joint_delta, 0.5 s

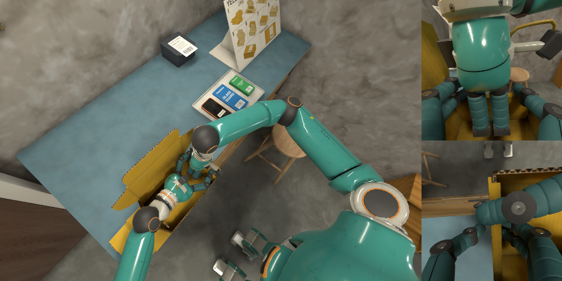R joints 93 50 -57 103 85 -99 -18, 485 -103 873, -2 1 -100, 1 100 1, 19, tips 0 -18 145, 12 18 147, -12 18 147. L joints 73 44 -48 102 109 -36 36, 484 -98 931, 1 -96 -28, -99 3 -14, 66, tips 0 42 146, 12 -41 147, -12 -41 147. Torso joints 406. Base. Camera 385 80 1552, 19 -39 -90, -78 -62 11

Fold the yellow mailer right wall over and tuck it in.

R502500501502501498502499t500500500i500498499m500498500 L504541516533502481526506t500506500i500499500m500500499 B500500500
